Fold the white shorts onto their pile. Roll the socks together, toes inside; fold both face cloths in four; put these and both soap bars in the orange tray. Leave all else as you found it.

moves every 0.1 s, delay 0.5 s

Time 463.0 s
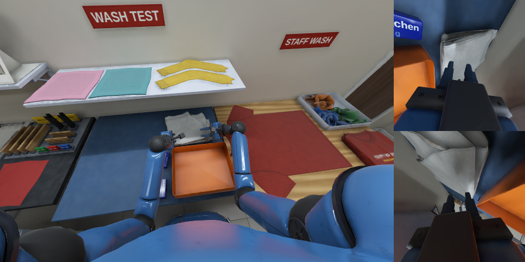C552 R504662374425557533517565426028e548652278 L462663365511574566488435575028e443655256 E494552

R508490497510494486504 L490489499502512514500
R507490498510494485500 L491489499502512514500
R507490498510494485500 L492490499501511513504
R508490499510494485500 L493490499501511513500
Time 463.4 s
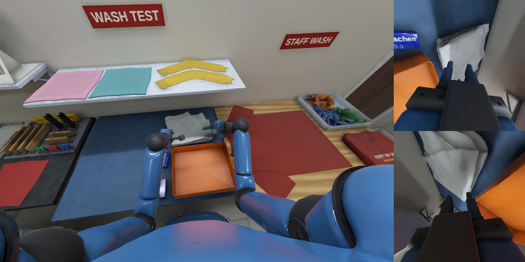C552 R509657370435567536536569437033e548652278 L460657363507574566512433573032e444655257 E494552

R508491499509494486500 L494490500502511514500
R508491499509494486500 L495490500502511514500
R508491499510494485504 L496490500501511514500
R508491500510494485500 L496491500501511514500
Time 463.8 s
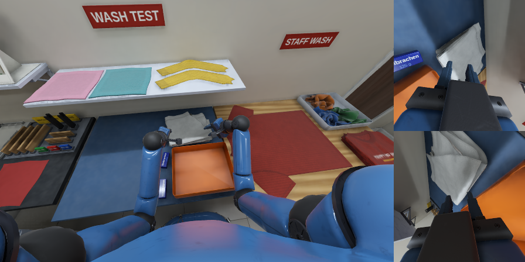C552 R512652369447574541557567452037e547652278 L455652363503574568539437567035e444655258 E494552

R508491500510494486505 L496491500501511514504
R507491500510494486500 L496491500502512514500
R508491500510494485500 L496491500502512514505
R508492500510494485500 L496492499501511514500
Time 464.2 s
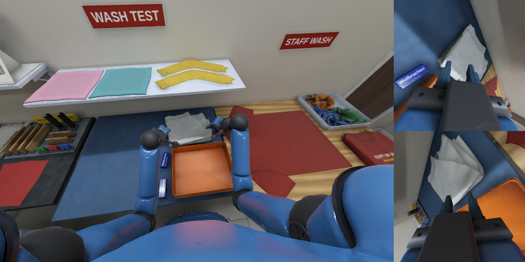C552 R516648368460578548575558468037e545652278 L453647363500572569563446556039e444654260 E494552

R507492501510494486503 L497492500501511514506
R507492501510494486500 L497492500502511513500
R507492501510494485500 L497492500502511513500
R506492501509495486500 L498493500501511513500
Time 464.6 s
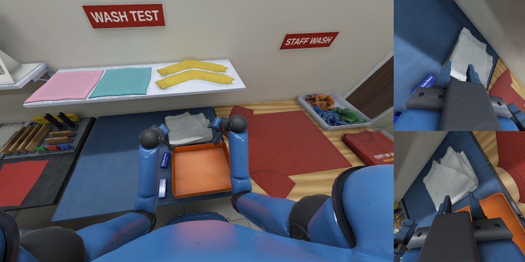C552 R519644368473577557589543484042e544653277 L451643363496570571582461542039e444654261 E494552

R506494501508496488500 L499494500501509512500
R504495501507496490500 L499495500501507509503
R503496501505497493500 L499497500501506507500
R502498500503499497500 L500498500
